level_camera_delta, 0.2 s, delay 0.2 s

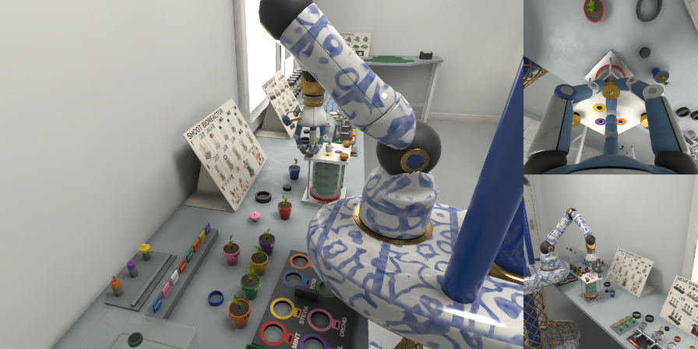R 143 406 889, 0 100 0, 5 0 100, 20, tips 0 -17 146, 16 8 146, -15 10 146. Base. Camera 602, -1 48 88, 100 2 0

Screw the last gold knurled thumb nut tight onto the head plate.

R500500500500515500498t500527483i465482472m533479472 B500500500
